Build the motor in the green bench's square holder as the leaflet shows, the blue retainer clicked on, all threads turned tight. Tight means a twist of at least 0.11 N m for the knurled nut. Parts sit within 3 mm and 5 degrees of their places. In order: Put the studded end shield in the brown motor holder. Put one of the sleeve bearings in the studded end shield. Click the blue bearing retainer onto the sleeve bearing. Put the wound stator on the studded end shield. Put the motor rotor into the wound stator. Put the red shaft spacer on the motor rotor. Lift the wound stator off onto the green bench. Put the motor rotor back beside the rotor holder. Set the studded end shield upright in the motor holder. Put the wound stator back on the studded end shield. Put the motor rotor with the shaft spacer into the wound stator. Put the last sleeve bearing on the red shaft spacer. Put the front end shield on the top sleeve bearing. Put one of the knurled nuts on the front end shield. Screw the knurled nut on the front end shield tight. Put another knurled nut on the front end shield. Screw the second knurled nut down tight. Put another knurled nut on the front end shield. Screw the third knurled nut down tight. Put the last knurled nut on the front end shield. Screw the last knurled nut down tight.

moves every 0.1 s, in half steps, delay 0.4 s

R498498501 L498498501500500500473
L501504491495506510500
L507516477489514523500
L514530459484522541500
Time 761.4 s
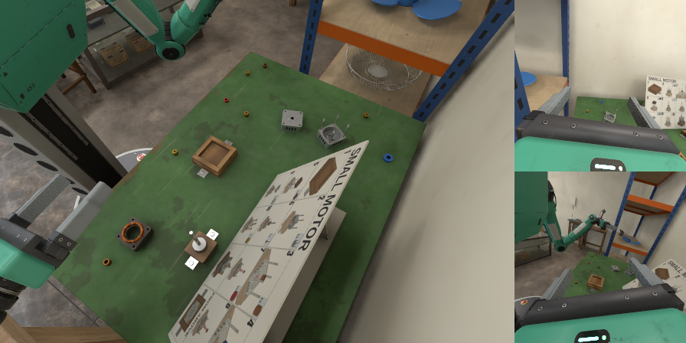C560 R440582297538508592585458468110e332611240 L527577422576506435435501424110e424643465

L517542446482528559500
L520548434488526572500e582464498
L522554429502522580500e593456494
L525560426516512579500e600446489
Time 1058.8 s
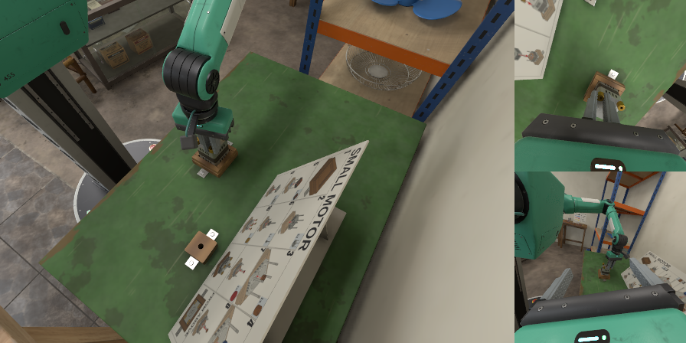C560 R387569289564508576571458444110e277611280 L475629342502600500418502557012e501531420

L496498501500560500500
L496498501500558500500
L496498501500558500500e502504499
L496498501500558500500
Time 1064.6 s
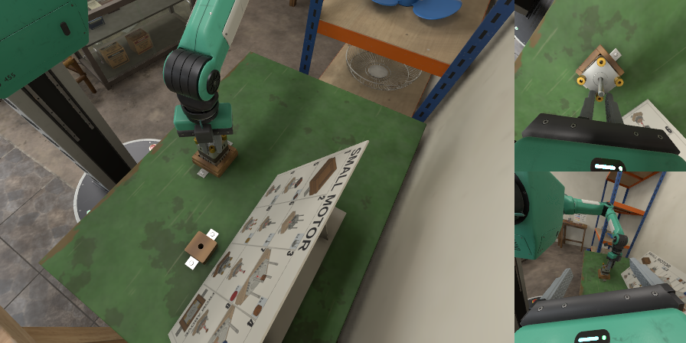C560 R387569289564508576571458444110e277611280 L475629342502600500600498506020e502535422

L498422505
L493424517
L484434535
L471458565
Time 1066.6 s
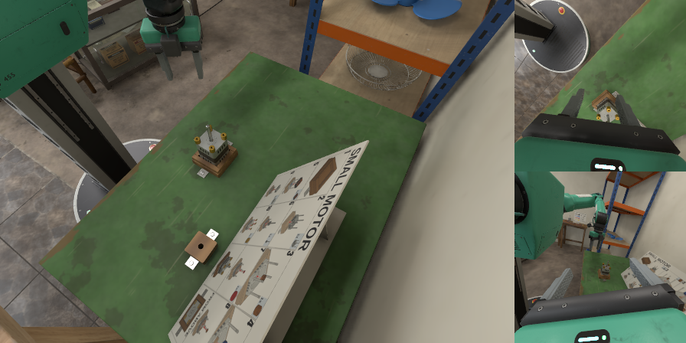C560 R387569289564508576571458444110e277611280 L459608379503600500600497506060e499522457

hold
hold
hold
hold
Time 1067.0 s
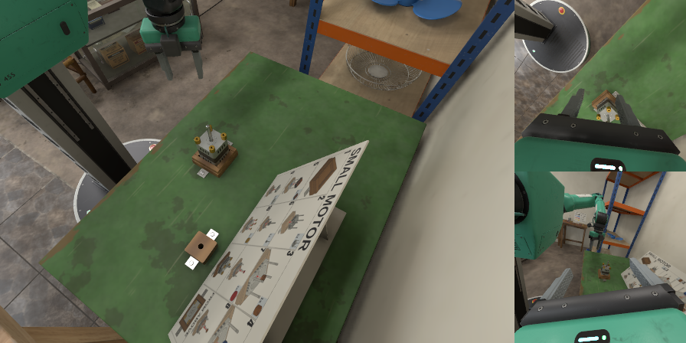C560 R387569289564508576571458444110e277611280 L459608379503600500600497506060e499522457

done
